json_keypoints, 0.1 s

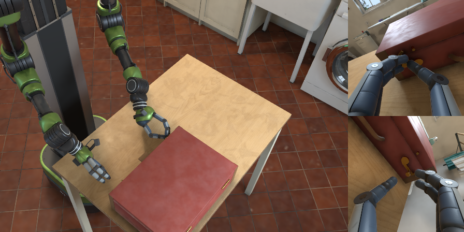R 477 -248 71, 94 0 -33, 29 -49 82, 34, tips 0 -26 146, 12 25 147, -12 25 147. L 526 45 82, 97 0 -26, -12 -89 -44, 1, tips 0 10 145, 12 -4 144, -12 -10 147. Base. Camera 1065 -647 1323, -36 50 -79, 77 63 5
{"right": {"points": [363.3, -248.4, 110.1, 468.9, -234.7, 48.6, 484.3, -261.2, 92.7], "thumb": [0.0, -25.8, 145.6], "index": [11.5, 25.0, 147.1], "middle": [-11.5, 25.1, 147.0]}, "left": {"points": [410.4, 45.0, 112.7, 525.2, 35.9, 77.4, 527.6, 54.1, 86.4], "thumb": [0.0, 10.3, 145.1], "index": [11.5, -4.3, 144.5], "middle": [-11.5, -10.3, 147.0]}, "base": [0.0, 0.0, 0.000]}

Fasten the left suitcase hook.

{"right": {"points": [363.2, -248.4, 110.2, 468.8, -234.6, 48.7, 484.2, -261.2, 92.7], "thumb": [0.0, -25.0, 145.5], "index": [11.5, 24.4, 147.0], "middle": [-11.5, 24.4, 146.9]}, "left": {"points": [410.9, 40.2, 117.3, 526.1, 30.8, 83.4, 528.2, 49.0, 91.5], "thumb": [0.0, 3.9, 142.5], "index": [11.5, -5.6, 145.0], "middle": [-11.5, -2.9, 144.1]}}
